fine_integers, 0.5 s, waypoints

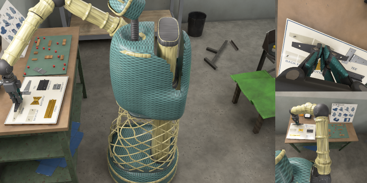R 722 200 78, -1 0 -100, 15 -99 0, 9. Base. Camera -41 1354 1208, 4 -74 -67, -100 -5 0
72182,20009,7790,31302,2396,-144,858,0,0,0

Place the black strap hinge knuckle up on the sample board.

72314,23434,6254,31351,1143,-94,545,0,1,0
